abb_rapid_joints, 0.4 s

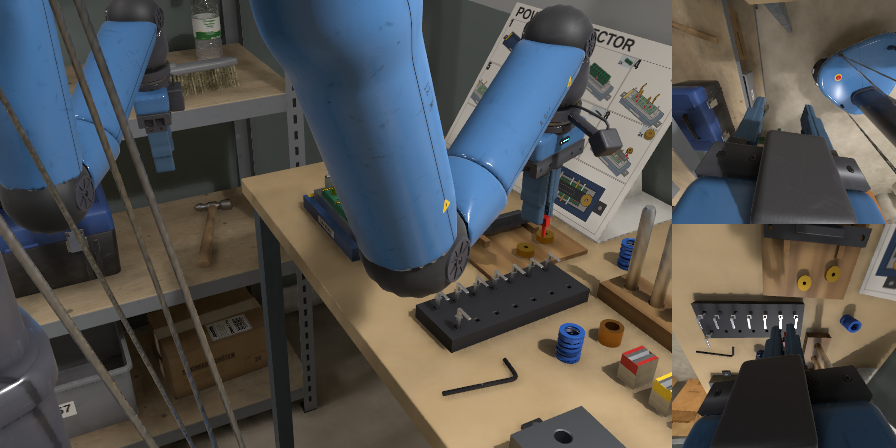R joints -6 16 102 0 -115 -77, 525 -168 120, 6 1 -100, 99 -13 6, 8. L joints 34 -9 129 0 -114 -69, 324 382 105, 9 6 -99, -56 -82 -10, 54. Torso joints 780. Base. Camera -201 -511 545, 62 60 -50, 69 -72 -2
T_ROB_R: MoveAbsJ [-6.2,16.1,102.1,0.0,-114.5,-76.6], vmax, fine, tool0;
T_ROB_R: g_MoveTo 8.4;
T_ROB_L: MoveAbsJ [34.5,-9.4,129.4,0.0,-113.8,-68.9], vmax, fine, tool0;
T_ROB_L: g_MoveTo 53.7;
Set_torso [780.4];
Set_base [0.0,0.0,0.0];

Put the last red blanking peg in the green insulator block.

T_ROB_R: MoveAbsJ [-18.1,14.1,104.9,0.5,-114.5,-90.9], vmax, fine, tool0;
T_ROB_R: g_MoveTo 7.3;
Set_base [-0.2,0.0,0.0];
